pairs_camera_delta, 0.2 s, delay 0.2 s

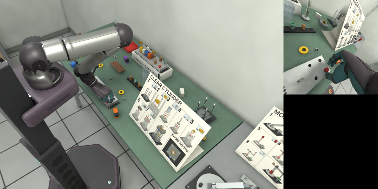R -208 30 1245, 4 67 74, 92 25 -28, 25, tips 15 26 124, 23 66 125, 7 66 125, -10 40 65, -22 39 58. Base. Camera 1009, 0 -66 -75

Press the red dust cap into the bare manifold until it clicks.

position x=+19 y=+3 z=-4 rotation rx=+0.4 ry=+0.1 rz=-0.7 grip=-1 thumb thumb_x=+0 thumb_y=+1 thumb_z=+0 index index_x=+0 index_y=+0 index_z=+0 middle middle_x=+0 middle_y=+0 middle_z=+0 ring ring_x=+0 ring_y=+0 ring_z=+1 little little_x=+0 little_y=+0 little_z=+1 | base forward=+0 left=+0 turn_left=+0.0
